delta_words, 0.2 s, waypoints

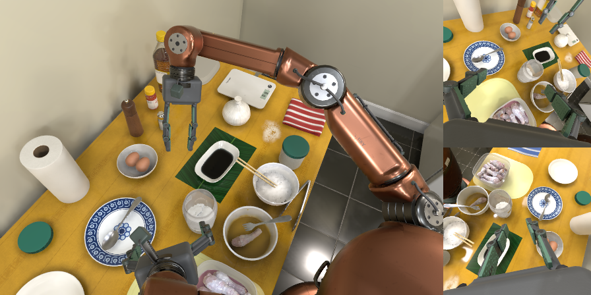R -91 672 467, -6 86 -51, -97 -17 -16, 48. L -88 660 200, -11 78 62, 95 -11 30, 138. Camera 928, 3 83 56, 100 -4 0

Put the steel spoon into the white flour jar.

R left 44 down 47 near 19 tipnear 7 cw 12 tipright 2 close 10 L right 23 down 48 away 20 tipaway 8 cw 9 tipleft 4
